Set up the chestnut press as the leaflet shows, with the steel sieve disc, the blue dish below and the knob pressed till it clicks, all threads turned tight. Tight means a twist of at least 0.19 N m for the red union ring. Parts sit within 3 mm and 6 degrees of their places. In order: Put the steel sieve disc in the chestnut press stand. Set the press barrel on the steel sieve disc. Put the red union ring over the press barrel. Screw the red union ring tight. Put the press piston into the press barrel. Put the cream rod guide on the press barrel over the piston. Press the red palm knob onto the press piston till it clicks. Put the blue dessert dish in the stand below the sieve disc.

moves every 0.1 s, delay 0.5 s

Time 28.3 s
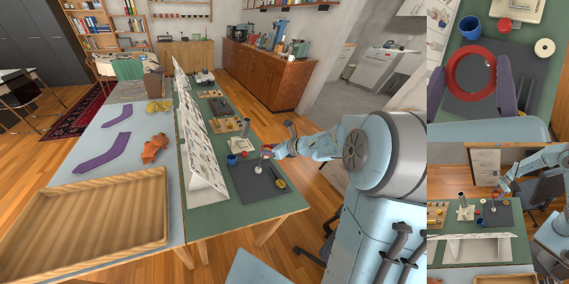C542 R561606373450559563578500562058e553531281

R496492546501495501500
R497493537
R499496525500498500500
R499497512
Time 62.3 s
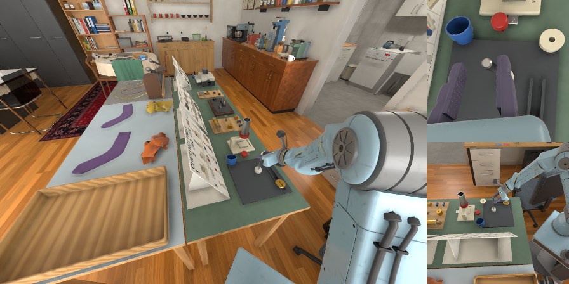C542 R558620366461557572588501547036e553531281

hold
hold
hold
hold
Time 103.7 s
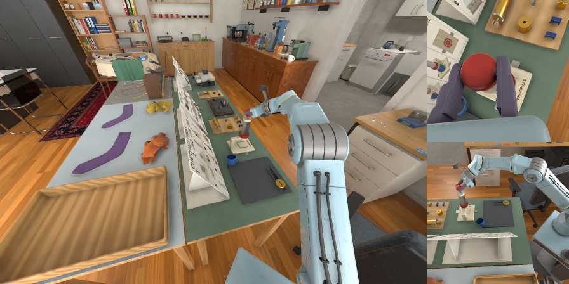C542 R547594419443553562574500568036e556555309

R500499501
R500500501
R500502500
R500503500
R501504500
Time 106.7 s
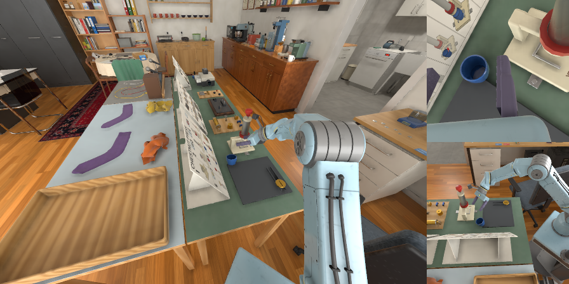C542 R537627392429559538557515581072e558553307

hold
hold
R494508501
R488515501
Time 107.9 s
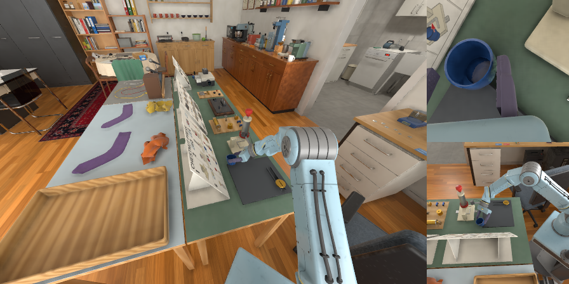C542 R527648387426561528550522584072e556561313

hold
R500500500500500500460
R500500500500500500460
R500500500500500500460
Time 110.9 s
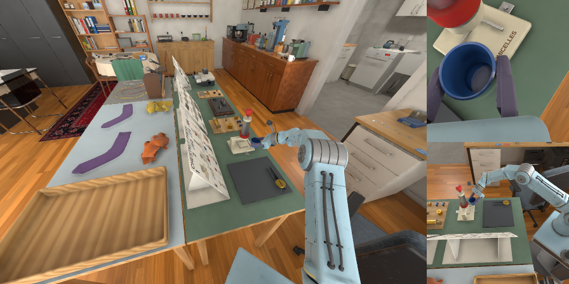C542 R564641416428547550559503581057e577584322

hold
hold
hold
R490502497
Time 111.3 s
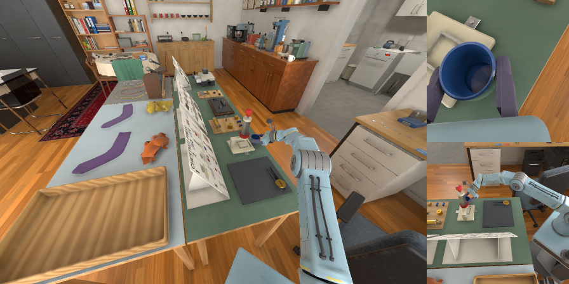C542 R567644425429544555561500579057e579594325

R481505495
R478504495499500500500e485489500
R480503495
R481502495
R482501495
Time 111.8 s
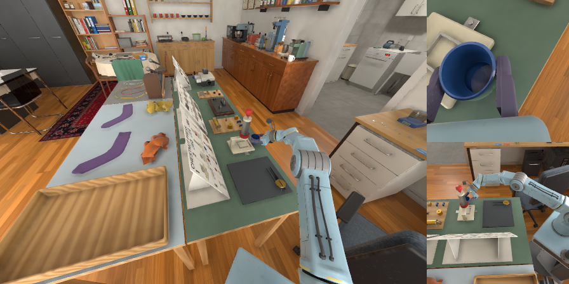C542 R565644425429544555561500579057e578592324

R483500495
R484500495
R486501497
R490502498
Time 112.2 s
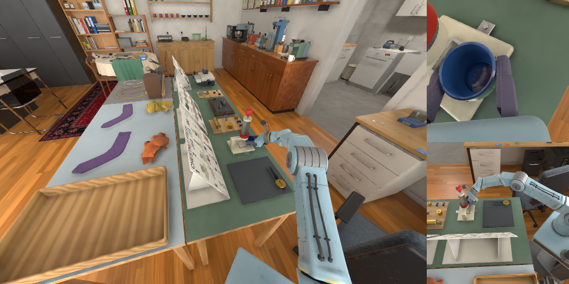C542 R555645423429544555561501579057e572587324

R495503498
R499501499
hold
hold
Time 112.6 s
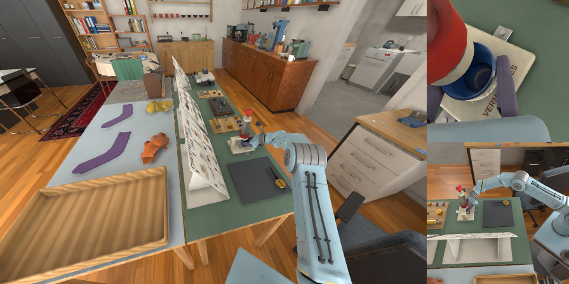C542 R549646421429544555561501579057e569584324

R500501500500500499513
hold
hold
hold
hold
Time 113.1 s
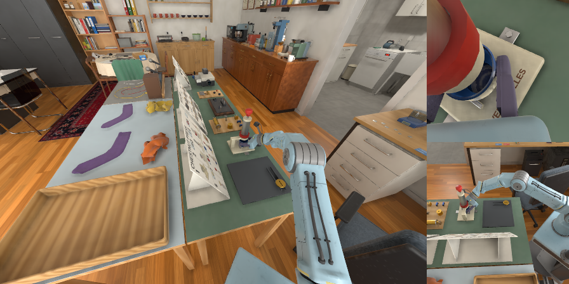C542 R548646421429544554561501579057e568583324

hold
R500500500500500500460
R500500500500500500460
R500500500500500500460
R500500500500500500460
R500500500500500500490
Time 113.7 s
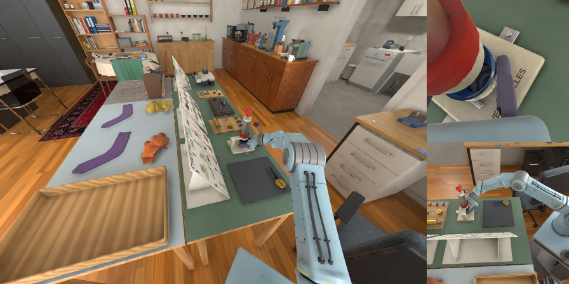C542 R548646421429545554561501579070e568583324

R500500501500500500490
R500500501500500500490
R499499500
hold
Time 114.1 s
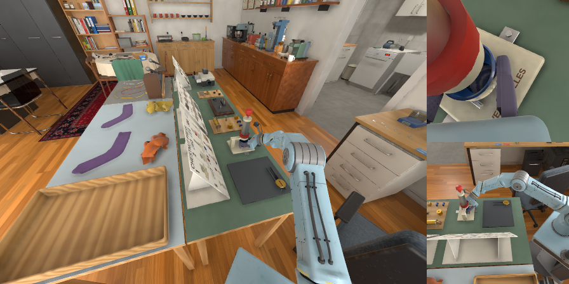C542 R548646421429545554561501579057e568583324

R499500500
R499501501
hold
hold
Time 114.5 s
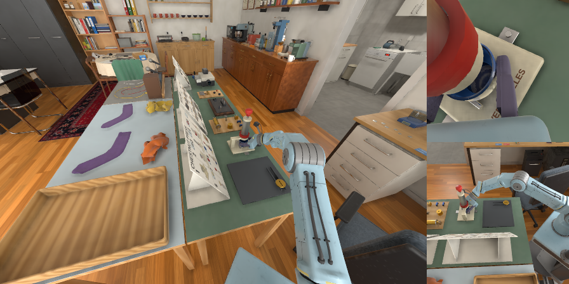C542 R548646421429545554561501579057e568583324

hold
R500500499500500500515
hold
R500500500
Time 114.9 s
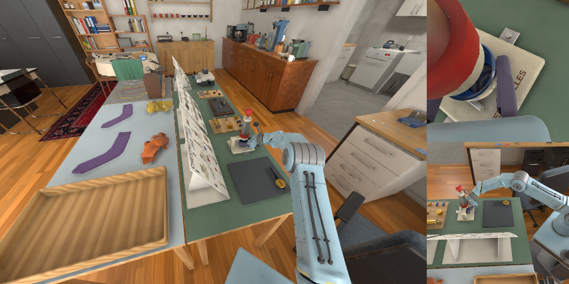C542 R547646421429545554561501579057e568584324

hold
R505499498
R513498494
R522495487
R529491478500501501500
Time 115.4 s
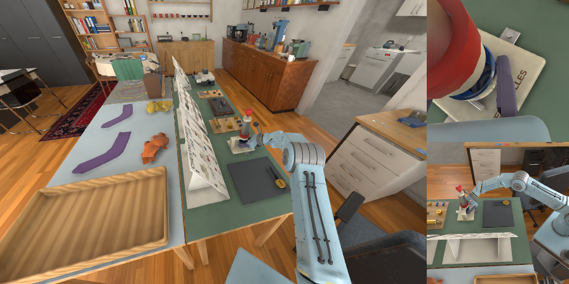C542 R547646421429545554561501579072e568583324

R527485471500503500500
R520479466500507500500
R513474464500509500500
R510473465499510500500
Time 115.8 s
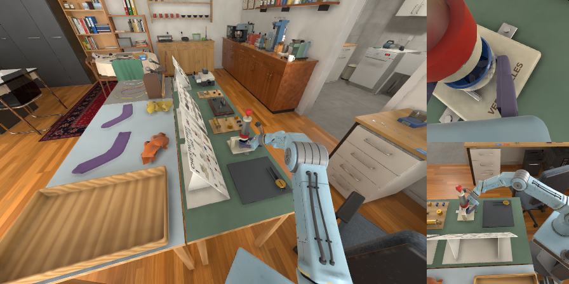C542 R553645418429545554561501579072e571581322

R508477471499509500500
R505483479500507500500
R504490487500504500500
hold
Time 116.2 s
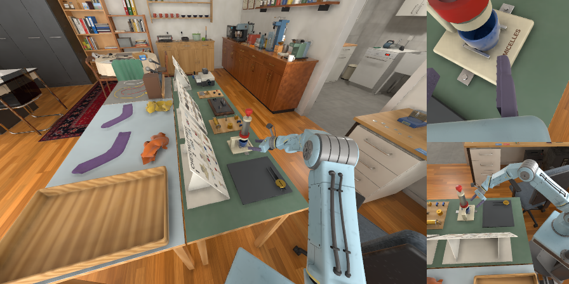C542 R562637404434544561568501573072e575564312

R500499499
hold
hold
hold
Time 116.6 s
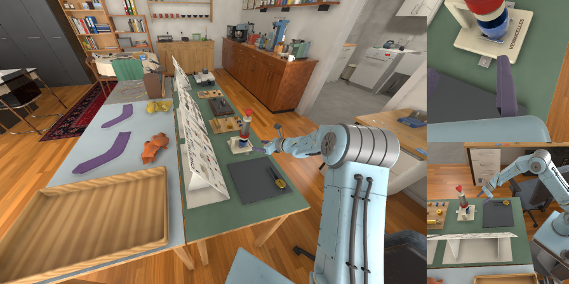C542 R565629394441544568576501565072e574552303

hold
hold
hold
hold
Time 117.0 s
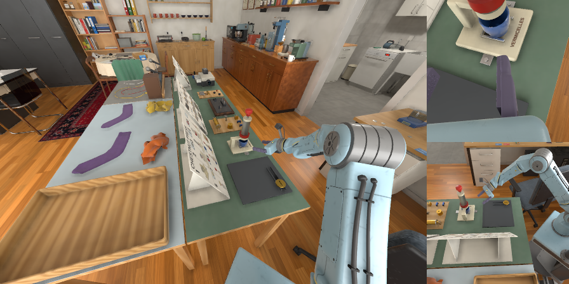C542 R565629394441545568576501565072e574551302

hold
hold
hold
hold
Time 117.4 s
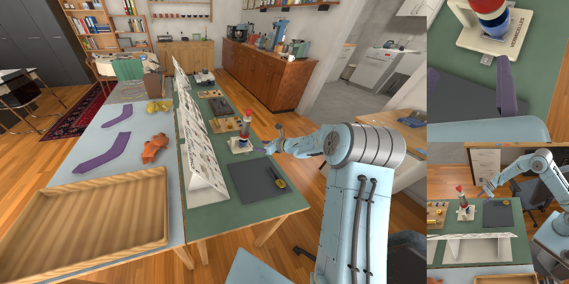C542 R565629394441545568576501565072e574551302

hold
hold
hold
hold
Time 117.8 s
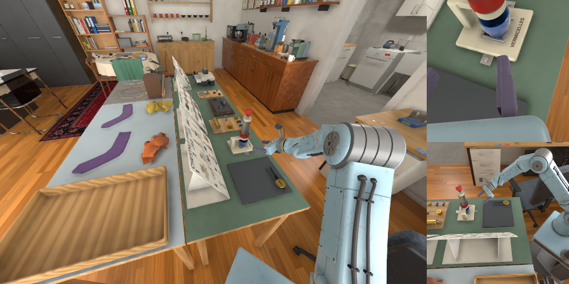C542 R565629394441545568576501565072e574551302

done
